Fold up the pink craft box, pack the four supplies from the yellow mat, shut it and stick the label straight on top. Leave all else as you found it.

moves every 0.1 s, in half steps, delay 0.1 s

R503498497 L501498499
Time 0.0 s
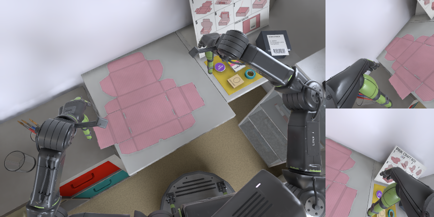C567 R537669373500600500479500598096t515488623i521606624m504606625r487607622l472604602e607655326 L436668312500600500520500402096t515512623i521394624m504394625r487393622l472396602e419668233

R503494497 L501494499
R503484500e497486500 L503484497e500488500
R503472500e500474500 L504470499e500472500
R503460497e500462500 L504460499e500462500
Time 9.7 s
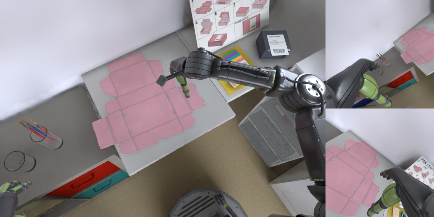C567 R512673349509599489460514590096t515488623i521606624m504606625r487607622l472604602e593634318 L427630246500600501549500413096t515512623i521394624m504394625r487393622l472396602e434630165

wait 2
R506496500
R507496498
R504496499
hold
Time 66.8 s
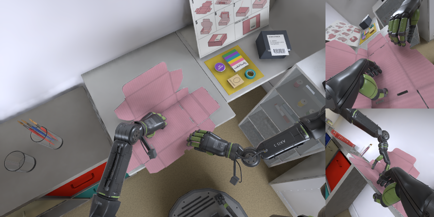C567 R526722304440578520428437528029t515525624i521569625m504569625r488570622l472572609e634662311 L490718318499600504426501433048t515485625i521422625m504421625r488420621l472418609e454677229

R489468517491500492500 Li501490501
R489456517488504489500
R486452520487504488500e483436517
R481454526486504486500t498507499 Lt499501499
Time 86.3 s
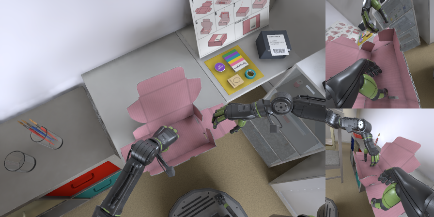C567 R557706317467590472407475527055t515511624i521582625m504582625r487582622l472584609e660648297 L502718304498600504432501427049t514485625i520421625m504421625r488420621l472418609e450680220

R532518498498492526500 Li501499500
R521514498499494518500
R516512498500494517500
R515512495499494516500e504518490 Li501499501
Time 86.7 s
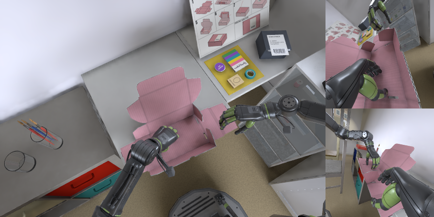C567 R564709317453583469412458522055t515511624i521582625m504582625r487582622l472584609e665652291 L502718304498600504432501427049t515485624i521421625m504421625r488420621l472418609e450680220

R517510497499494516500e507522487
R514512497497494517500e505532486
R516514498497494517500e504544482 Lt501502500
R520524502499494518500e498558479 Li500498500
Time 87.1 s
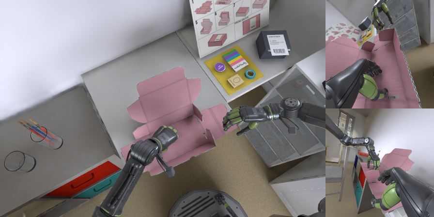C567 R568712316443575465418446518055t515511624i521582625m504582625r487582622l472584609e666660288 L502718304498600504432502427049t515485624i521421626m504421625r488420621l472418609e450680220

R517534505498494520500e491566480
R503536508499496513500e483564489
R486530514e477556495 Lt501503500
R476518519e475544500
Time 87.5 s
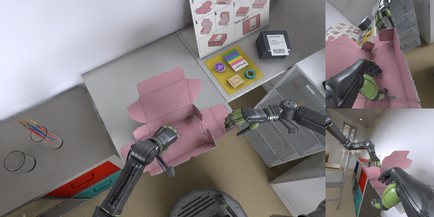C567 R569719318437568463423438517055t515511624i521582625m504582625r487582622l472584609e663673285 L502718304498600504432502427049t515486624i521421625m504421625r488420621l472418609e450680220

R474506522e475536503
R475496523e476532505
R478488520e479528505
R483468517506498503500e487518502 Lt501503501i501498501
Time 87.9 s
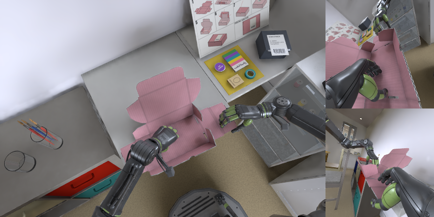C567 R564719323437569463423439517058t516509624i521582625m504582625r487582622l472584609e658681286 L502718304498600504432502427050t515486624i520421625m504421625r488420621l472418609e450680220

R490450510511494503500t499503500e494508500
R486436500517490503500t498504500e496504501 Lt500502501i502497501
R479430496521488504500t498505500e494496509
R470432493523486505500t497505500e492488517
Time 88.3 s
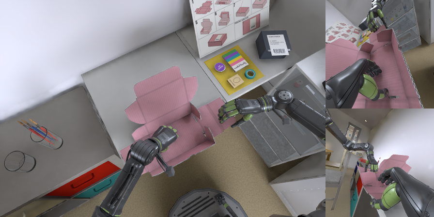C567 R562709324438571466423436507058t516509624i521582625m504582625r487582622l472584609e657682286 L502718304498600504432502427050t516486625i520420626m504421625r488420621l472418609e450680220

R464434491523486505500e489488523 Lt499503500
R459440488521486507500t497505500e485494521 Li502499500
R452446484520488505500t497505500 Li502500500
R446454478520488505500t498505500
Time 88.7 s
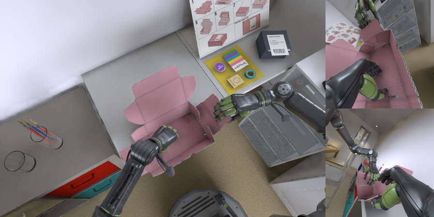C567 R554696322438573472427433488055t515511624i521582625m504582625r487582622l472584609e655680290 L502718304498600504432502427051t515486624i521419626m504421625r488420621l472418609e450680220

R442464477517490505500 Li501501500
R437474476513492504500t499503500
R436482477509494503500 Li501502500
R443490478504498501500t500502500
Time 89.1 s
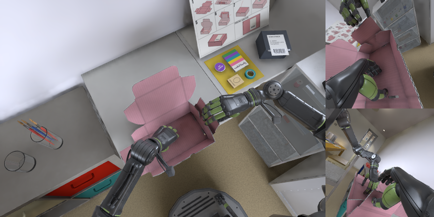C567 R541689318438574476430433475053t514514625i521582625m504582625r487582622l472584609e647682295 L502718304498600504432501427051t515486624i521419625m504421625r488420621l472418609e450680220

R456494485t500501500 L497522492
R481490493 Li501503500
R506480503 Li501503501
R526468511t500501500e518476504
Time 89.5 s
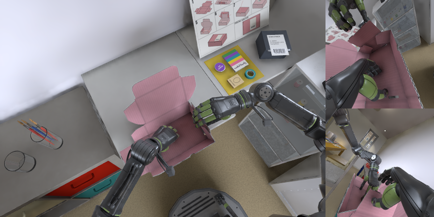C567 R535686316437575477430433474054t514513625i521582625m504582625r487582622l472584609e642683298 L502718304498600504432501427051t515486624i521419625m504421625r488420621l472418609e450680220

R534458514500502497500 Lt499502501i501503501
R526466502498512490500t501500500 Li501503500
R511484488493522482500 Lt499501500i501503500
R497502475490534473500t501499500
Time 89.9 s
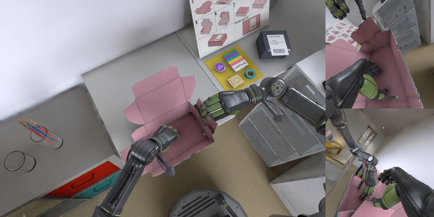C567 R541680317441578480423438482054t514513625i521582625m504582625r487582622l472584609e649675298 L502718304498600504432501427051t515486625i521420626m504421625r488420621l472418609e450680220

R487510465488542466500
R484512462487542468500 Li501504500
R484512465487540471500 Lt499500500
R484514468488540469500
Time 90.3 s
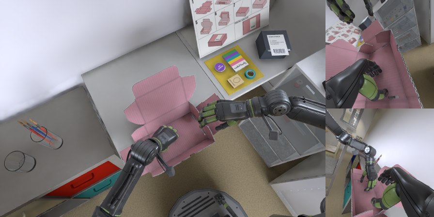C567 R538683310457590488410459513054t515512625i521582625m504582625r487582622l472584609e653664299 L502718304498600504432502427051t515486624i521420626m504421625r488420621l472418609e450680220

R481518468488542466500 Lt500500501
R480522466487546465500
R480530466487550465500
R481540468488550463500 Li500505500
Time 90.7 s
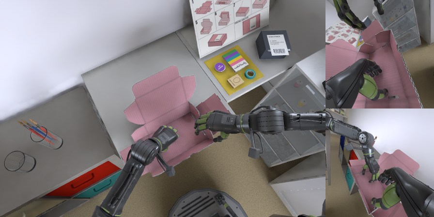C567 R536688303475596490411481541054t515512625i521582625m504582625r487582622l472584609e645666305 L502718304498600504432501427050t515486625i521420626m504421625r488420621l472418609e450680220

R482550469490542468500 Lt500500499
R485560475491532475500
R493570485494520483500
R498570493498508493500 Li500505500
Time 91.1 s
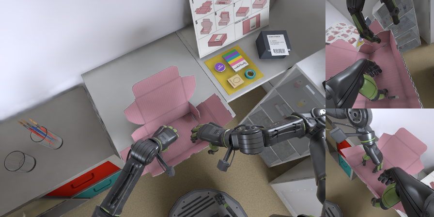C567 R533700297493599487425503566054t515512625i521582625m504582625r487582622l472584609e626674310 L502718304498600504432502427051t515486624i521420625m504421625r488420621l472418609e450680220

R499558504500502497500
R495540514
R488518524500500500500 Lt501499501i501506500
R485502530
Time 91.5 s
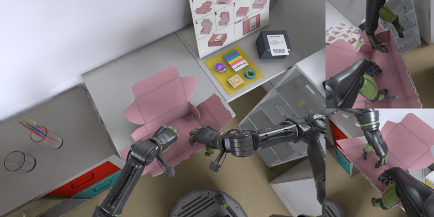C567 R532712299495599486426506567054t515512625i521582625m504582625r487582622l472584609e626680307 L502718304498600505432502427051t514487624i521420625m504421625r488420621l472418609e450680220

R484500529
R486508523
R493518513 Lt501499500i500506499
R499524504
